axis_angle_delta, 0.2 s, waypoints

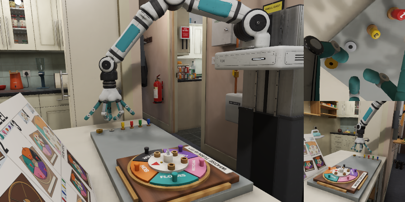R 630 -259 83, 0 1 -100, 7 100 1, 32, tips 0 -28 135, 112 -36 130, 13 18 131, -13 18 131, -110 -36 132. Base. Camera 827 670 319, -39 -90 -16, -92 40 -3

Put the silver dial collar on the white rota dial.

position: 0.1 -1.0 -1.5; rotation: -0.10 0.11 0.99 1.7; gripper: 3.6; thumb: 0.0 0.2 -0.2; index: 0.1 0.0 -0.1; middle: 0.2 0.2 0.2; ring: -0.2 0.2 0.2; little: -0.2 0.0 -0.3
base: 0.0 0.0 0.0
